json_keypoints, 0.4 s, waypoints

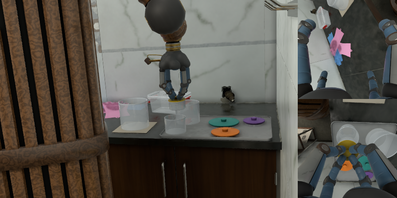R 287 -493 162, 0 -1 -100, 32 -95 1, 18, tips 0 -19 179, 19 0 178, 0 18 178, -18 0 178. L 585 114 293, 4 -73 -68, -91 26 -32, 195, tips 0 110 179, 110 0 179, 0 -110 179, -110 0 179. Base. Camera -1054 -153 456, 96 -16 -21, -18 -98 -8
{"right": {"points": [287.0, -492.7, 282.0, 280.8, -475.5, 161.9, 292.8, -511.5, 162.1], "thumb": [0.0, -19.1, 178.6], "index": [19.0, 0.3, 178.1], "middle": [0.0, 18.4, 178.2], "ring": [-18.4, 0.1, 178.1]}, "left": {"points": [580.5, 201.8, 375.0, 486.7, 142.1, 258.2, 682.7, 86.4, 327.8], "thumb": [0.0, 109.8, 178.8], "index": [109.9, 0.0, 178.8], "middle": [0.0, -109.9, 178.8], "ring": [-109.9, 0.0, 178.8]}, "base": [0.0, 0.0, 0.000]}

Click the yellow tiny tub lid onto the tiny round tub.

{"right": {"points": [293.6, -483.3, 268.5, 289.9, -472.6, 148.5, 297.2, -494.6, 148.6], "thumb": [0.0, -10.5, 174.9], "index": [8.2, -1.0, 172.5], "middle": [-0.5, 7.7, 173.1], "ring": [-8.8, -0.5, 173.1]}, "left": {"points": [579.6, 201.5, 375.2, 486.0, 141.8, 258.3, 682.0, 86.1, 328.2]}, "base": [-0.1, 0.1, 0.001]}
